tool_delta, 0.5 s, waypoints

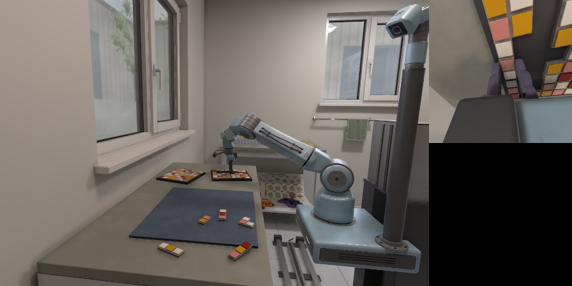R 102 359 1405, 9 100 1, 3 1 -100, 23. Base. Camera 386, 0 15 99, 100 -1 0

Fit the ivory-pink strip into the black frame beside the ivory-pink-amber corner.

R500500500501499500515 B500500500
